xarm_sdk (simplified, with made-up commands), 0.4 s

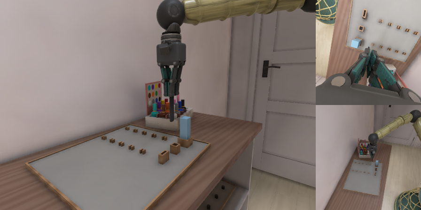R 643 -409 184, 0 1 -100, 98 -18 0, 4. Camera 433 110 256, 44 -87 -21, -90 -44 -3
arm.set_servo_cartesian([642.7, -409.2, 183.6, -179.9, -0.5, 79.4])
arm.set_gripper_position(29)

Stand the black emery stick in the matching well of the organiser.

arm.set_servo_cartesian([656.4, -505.8, 200.5, -180.0, -0.1, 82.6])
arm.set_gripper_position(3)
